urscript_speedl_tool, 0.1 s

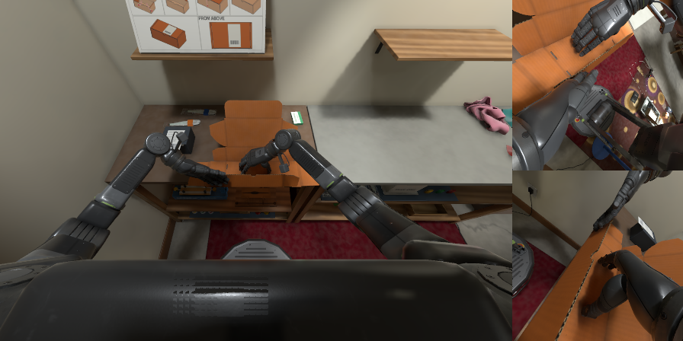R -1 635 378, -3 100 2, -100 -3 -2, 96, tips 15 -9 123, 21 105 125, 5 106 126, -12 107 122, -28 104 102. L -161 546 240, 41 39 -82, -53 -64 -56, 29, tips 55 -104 75, 27 -143 97, 6 -152 104, -18 -142 101, -40 -123 85. Base. Head 0 58. Camera 1411, 0 86 52, 100 0 0

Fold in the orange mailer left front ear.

speedl(in_tool([-0.002, 0.004, 0.001, 0.00, 0.00, 0.00]), a=5) # right
rq_move(1) # right
set_thumb([0.000, -0.009, 0.000]) # right
set_index([0.000, 0.000, 0.000]) # right
set_middle([-0.013, 0.000, -0.001]) # right
set_ring([0.000, 0.000, 0.000]) # right
set_little([0.000, 0.000, 0.000]) # right
speedl(in_tool([-0.110, 0.045, -0.134, 0.09, -0.09, -0.41]), a=5) # left
rq_move(174) # left
set_thumb([0.000, 0.000, 0.000]) # left
set_index([0.000, 0.000, 0.000]) # left
set_middle([0.002, 0.020, 0.023]) # left
set_ring([0.000, 0.000, 0.000]) # left
set_little([0.000, 0.000, 0.000]) # left
set_base([0.000, 0.000, 0.00])
set_head([0.00, 0.00])
